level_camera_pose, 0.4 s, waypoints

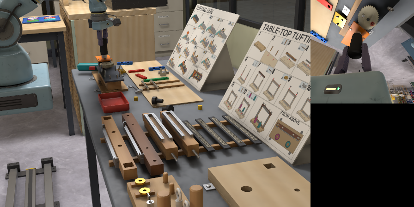R -230 317 1668, 1 100 0, -39 1 -92, 29. Base. Camera 1218, -1 33 94, 100 4 0
R443579667501600500461501408029 B500500500

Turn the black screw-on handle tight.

R441579668501600499428500430022
